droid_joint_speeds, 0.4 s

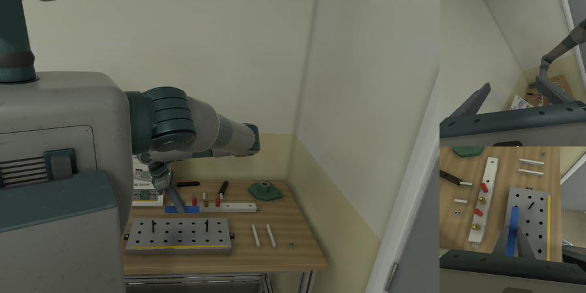R joints 49 54 -78 110 55 -103 -10, 445 -420 94, -18 -40 -90, -92 40 0, 21. L joints 50 17 -6 106 101 -82 134, 597 50 615, 4 -100 -7, -94 -1 -35, 128. Torso joints 930. Base. Camera -497 -53 805, 80 -44 -41, -46 -89 6

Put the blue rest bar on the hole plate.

[-0.05, -0.05, -0.02, -0.09, -0.06, 0.07, -0.01, 1.00, 0.00, 0.00, 0.00, 0.00, 0.00, 0.00, 0.00, 0.00, 0.000, 0.000, 0.000, 0.000]
